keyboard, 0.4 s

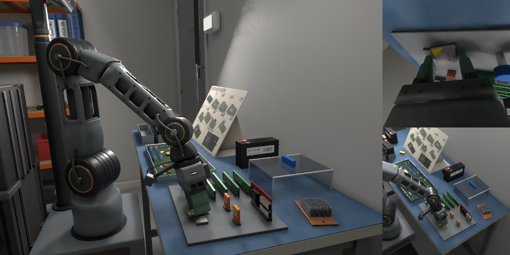R 7 330 624, 24 95 -20, -24 25 94, 52. Base. Camera 362, -1 21 98, 100 3 0

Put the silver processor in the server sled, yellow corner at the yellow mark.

> f2 x12
